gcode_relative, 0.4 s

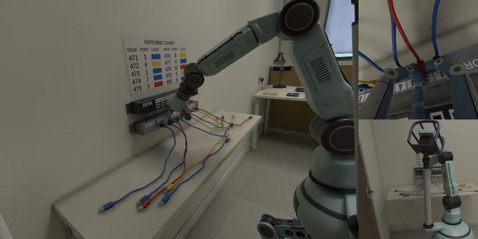R 558 128 133, 57 -3 -82, 68 59 45, 11, tips 0 -9 147, 21 11 144, -7 3 147. Base. Camera 43 728 413, 57 -75 -33, -80 -59 -6

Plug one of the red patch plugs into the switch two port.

G91 G1 X0.0 Y0.0 Z0.0 A0.0 B0.0 C0.0 S8.6
M100 (thumb) 0.0 0.6 -1.6
M100 (index) -1.7 -5.6 0.7
M100 (middle) -1.5 2.0 -0.4
